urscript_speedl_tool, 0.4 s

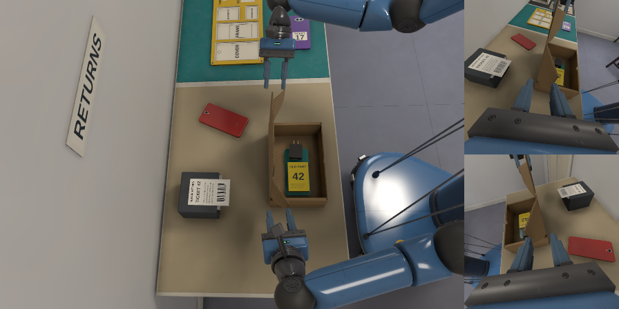R 47 860 566, -9 57 -81, -99 0 11, 36. L 40 860 193, -7 58 81, 100 0 8, 35. Base. Camera 1038, -8 92 38, 100 8 0

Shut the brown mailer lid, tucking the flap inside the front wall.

speedl(in_tool([0.066, 0.013, 0.076, 0.17, 0.01, -0.12]), a=5) # right
rq_move(158) # right
speedl(in_tool([0.067, -0.012, 0.077, -0.17, 0.02, 0.12]), a=5) # left
rq_move(160) # left
set_base([0.000, 0.000, 0.000])
